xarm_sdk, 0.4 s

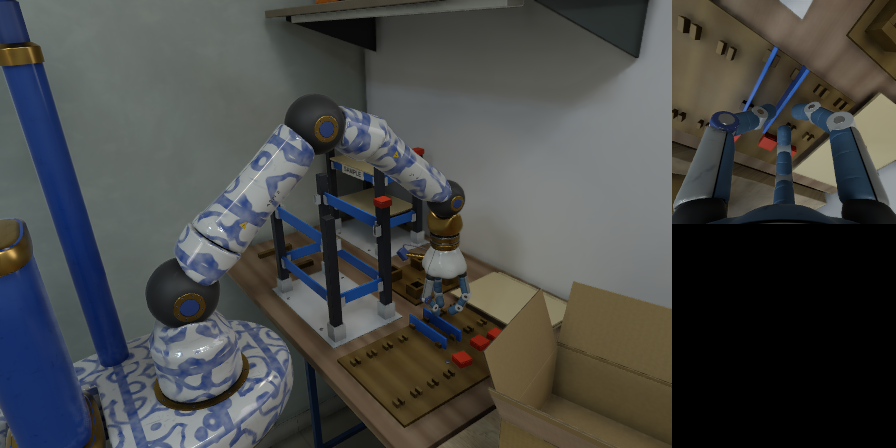R 573 -53 58, 0 0 -100, 100 3 0, 22, tips 0 -19 147, 16 9 146, -16 10 146. Base. Camera -59 -692 649, 47 79 -40, 84 -53 -7
arm.set_servo_cartesian([573.0, -53.4, 58.2, -179.7, 0.2, 91.8])
arm.set_gripper_position(131)
arm.move_thumb(0.0, -19.0, 146.6)
arm.move_index(16.3, 9.1, 146.2)
arm.move_middle(-16.5, 9.9, 146.4)
base.move(0.0, 0.0, 0.0)

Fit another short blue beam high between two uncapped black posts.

arm.set_servo_cartesian([575.5, -55.3, 56.9, -180.4, 0.1, 89.8])
arm.set_gripper_position(134)
arm.move_thumb(0.0, -19.5, 145.9)
arm.move_index(16.5, 9.0, 146.2)
arm.move_middle(-16.5, 10.0, 146.4)
base.move(-0.1, 0.0, 0.0)
